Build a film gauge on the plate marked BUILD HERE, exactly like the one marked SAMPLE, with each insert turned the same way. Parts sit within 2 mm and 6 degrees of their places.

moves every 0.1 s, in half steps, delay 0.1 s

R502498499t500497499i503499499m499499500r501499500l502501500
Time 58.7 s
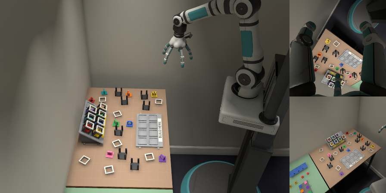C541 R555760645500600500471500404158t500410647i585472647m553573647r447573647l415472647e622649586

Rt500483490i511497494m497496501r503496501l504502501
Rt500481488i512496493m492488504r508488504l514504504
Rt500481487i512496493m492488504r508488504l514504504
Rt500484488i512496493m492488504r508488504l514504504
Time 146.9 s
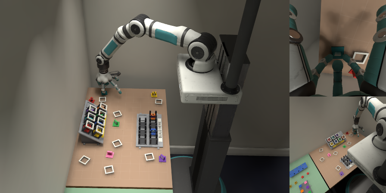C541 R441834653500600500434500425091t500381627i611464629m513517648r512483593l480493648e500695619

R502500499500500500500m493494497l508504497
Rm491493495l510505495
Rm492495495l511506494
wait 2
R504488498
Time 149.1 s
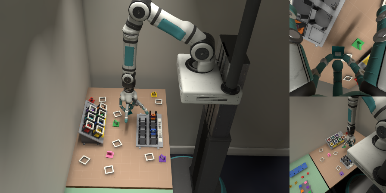C541 R484818589500600500408500540091t500381627i611464629m512517648r512483593l481493648e500655587

R566488405499554498500
R560488410500546500500
R555490419498536501500
R543502440498526501500
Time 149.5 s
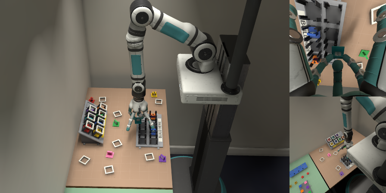C541 R500816566500600501434499575091t500381627i611464629m512517648r512483593l481493648e501652568

R527512463497516499500
R513510485
hold
hold
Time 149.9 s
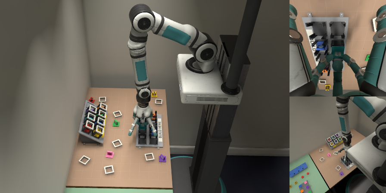C541 R505818559501600500441500581091t500381627i611464629m512517648r512483593l481493648e501654558

R503498501
hold
R502504504500496500500
R503512505500492500500
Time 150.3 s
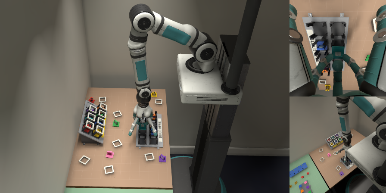C541 R505818559501600500441500581091t500381627i611464629m512517648r512483593l481493648e501654558

R502516504501492502500
R502518504
R504526503500500500500
R503534501
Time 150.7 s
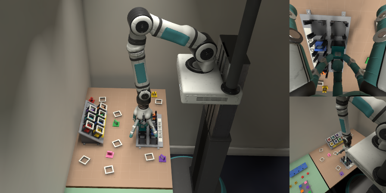C541 R505821559500600501438500578091t500381627i611464629m512517648r512483593l481493648e499657558

R501534502
R501528502
R501520502
R503512501
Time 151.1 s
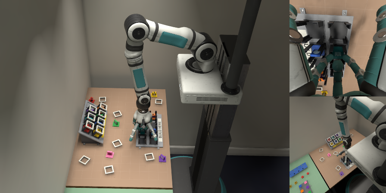C541 R505829559500600501438500578091t500381627i611464629m512518648r512483593l481493648e496665557

hold
hold
Rm502502500l495498500
Rm503504500
Rm503505500l494498499
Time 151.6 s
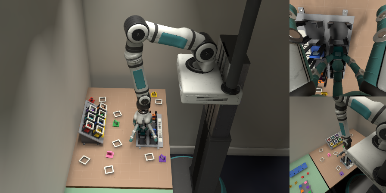C541 R505830559500600501438500578091t500381627i611464629m512518648r512483593l481493648e495667557

Rl495499500
Rm501501500l498500500
Rm500499499
Rl501501500
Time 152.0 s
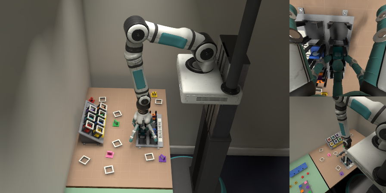C541 R505831559500600500438500578095t500381627i611464629m515522648r512483593l475491647e495667557

hold
hold
hold
hold
